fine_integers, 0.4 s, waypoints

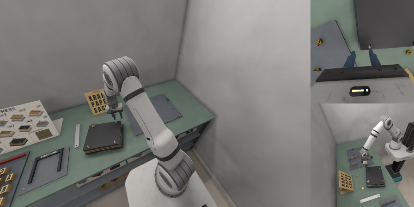R 569 176 985, -10 3 -99, 23 97 0, 42. Base. Camera -2 117 1644, 64 -29 -71, -42 -91 0
56863,17581,98513,-3476,-30187,-220,4173,0,0,0

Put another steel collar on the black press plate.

54080,891,96722,-3483,-30170,-135,4173,-18,2,3
